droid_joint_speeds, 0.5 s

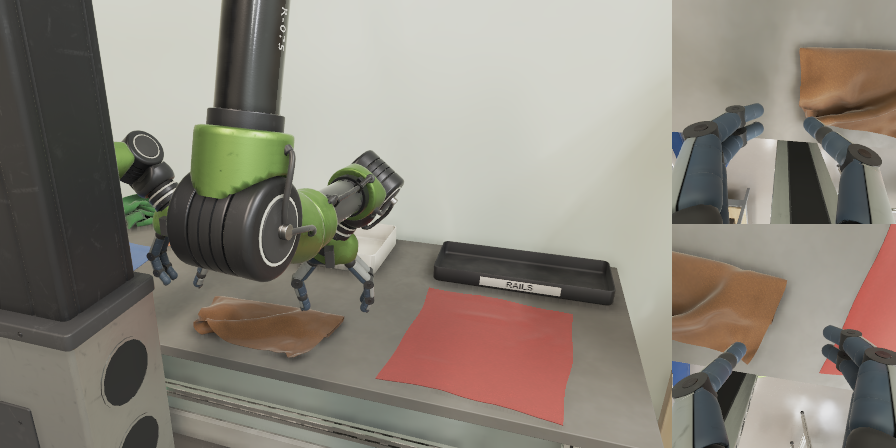R joints 7 -23 110 37 -96 63, 321 -185 88, 17 -1 -99, 30 -95 6, 85, tips 0 -52 146, 12 50 147, -12 50 147. L joints -9 -21 109 40 -83 95, 317 113 88, 0 0 -100, -1 -100 0, 44, tips 0 31 145, 12 -30 146, -12 -30 146. Torso joints 835. Base. Camera -478 -460 566, 88 30 -37, 32 -95 0

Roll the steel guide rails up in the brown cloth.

[0.00, 0.00, 0.00, 0.00, 0.00, 0.00, 0.32, 0.000, 0.000, 0.000, 0.000, 0.000, 0.000, 0.000, 0.000, 0.000, -0.34, 0.11, -0.20, -0.03, 0.29, 0.21, 0.83, 0.000, -0.026, -0.006, 0.000, 0.024, -0.004, 0.000, 0.020, -0.004, 0.000, 0.000, 0.000, 0.000]
